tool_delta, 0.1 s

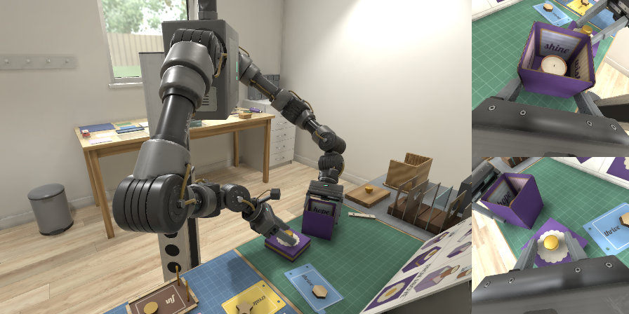R 150 479 622, 76 64 8, 10 0 -100, 54. L 282 496 734, -34 64 -69, -90 0 44, 91. Base. Camera 524, 0 35 94, 100 1 0

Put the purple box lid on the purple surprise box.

R500500500500500500460 L500500500500500500498 B500500500
